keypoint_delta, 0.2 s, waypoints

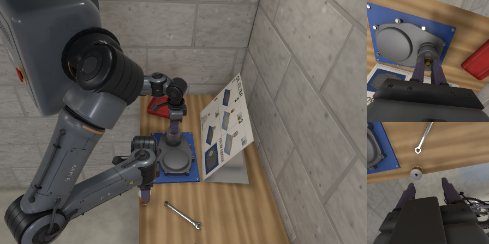R -67 878 582, 0 100 0, 10 0 -100, 70. L 23 912 915, 0 100 0, -15 0 99, 21. Base. Camera 1879, 5 69 72, 100 -7 0

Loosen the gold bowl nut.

R500500500 L500500501520500497482500500 B500500500
